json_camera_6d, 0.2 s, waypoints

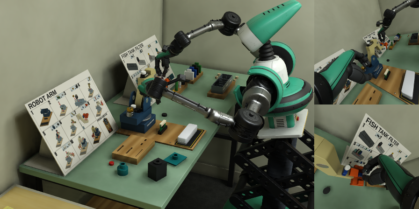R 24 -151 2112, -2 90 44, -74 -31 60, 6, tips 14 36 125, 24 55 125, 6 58 126, -10 43 56, -22 41 51. L -6 -28 1710, 12 56 82, 41 72 -56, 27, tips 14 -26 125, 24 -68 125, 7 -68 126, -10 -40 66, -22 -39 59. Base. Camera 910, 2 -91 -41
{"right": {"position": [0.024, -0.151, 2.112], "rotation": [-0.671, 0.309, -0.674, -0.741, -0.309, 0.597], "gripper": 0.006, "thumb": [0.014, 0.036, 0.125], "index": [0.024, 0.055, 0.125], "middle": [0.006, 0.058, 0.126], "ring": [-0.010, 0.043, 0.056], "little": [-0.022, 0.041, 0.051]}, "left": {"position": [-0.006, -0.028, 1.710], "rotation": [0.906, -0.397, 0.147, 0.407, 0.723, -0.557], "gripper": 0.027, "thumb": [0.014, -0.026, 0.125], "index": [0.024, -0.068, 0.125], "middle": [0.007, -0.068, 0.126], "ring": [-0.010, -0.040, 0.066], "little": [-0.022, -0.039, 0.059]}, "base": [0.000, 0.000, 0.000]}

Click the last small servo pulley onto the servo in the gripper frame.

{"right": {"position": [0.025, -0.150, 2.114], "rotation": [-0.671, 0.309, -0.674, -0.741, -0.308, 0.597], "gripper": 0.000, "thumb": [0.016, 0.049, 0.121], "index": [0.023, 0.051, 0.124], "middle": [0.006, 0.050, 0.122], "ring": [-0.010, 0.042, 0.056], "little": [-0.021, 0.041, 0.052]}, "left": {"position": [-0.006, -0.027, 1.710], "rotation": [0.906, -0.398, 0.147, 0.408, 0.723, -0.558], "gripper": 0.028, "thumb": [0.014, -0.026, 0.125], "index": [0.024, -0.068, 0.125], "middle": [0.007, -0.069, 0.125], "ring": [-0.010, -0.041, 0.065], "little": [-0.022, -0.040, 0.059]}, "base": [0.000, 0.000, 0.000]}
